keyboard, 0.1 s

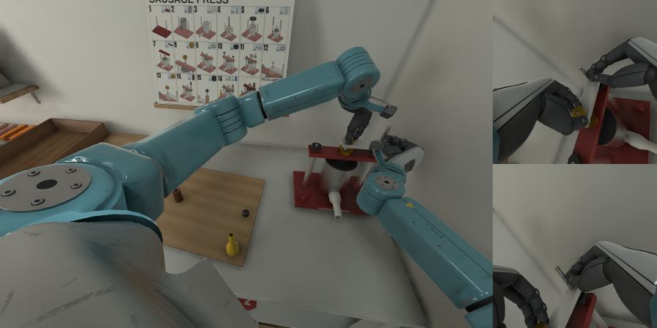R 383 315 440, 8 16 98, 99 -13 -6, 0, tips 14 44 123, 21 50 125, 5 49 125. L 296 322 466, 0 100 0, -72 0 -69, 19, tips 20 -31 123, 23 -65 125, 6 -65 124. Base. Head 47 42. Camera 553, 0 67 74, 100 0 0

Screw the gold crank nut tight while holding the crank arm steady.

R> thumb 0 -1 0 index 0 1 0 middle 0 2 -1 L> e6 x15 middle 0 -1 0
